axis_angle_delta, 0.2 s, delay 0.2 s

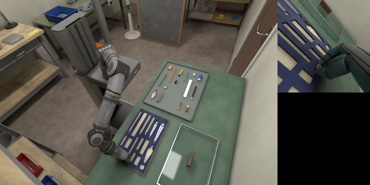R 407 -410 29, 0 0 -100, 100 0 0, 6, tips 12 29 105, 18 51 105, 3 45 105. Base. Camera 628 -493 799, -37 49 -79, 87 49 -11

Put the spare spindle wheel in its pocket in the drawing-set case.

position: 0.1 0.0 -0.2; gripper: 0.9; thumb: 0.0 -0.1 0.0; index: 0.0 0.1 0.0; middle: 0.0 0.2 0.0
base: 0.0 0.0 0.0
